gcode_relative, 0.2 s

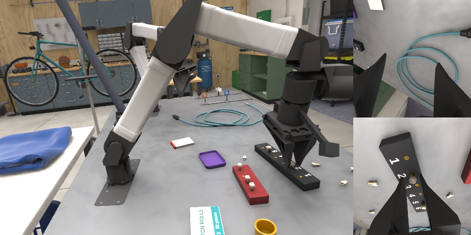R 484 -334 42, -3 24 -97, -98 -17 -2, 24. L 219 78 135, 27 -42 -87, -6 89 -45, 75. Camera 257 -786 326, -7 94 -32, 100 4 -9

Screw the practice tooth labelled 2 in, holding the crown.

T1 G91 G1 X-0.4 Y0.0 Z-0.2 A0.0 B0.1 C0.9 S23.5
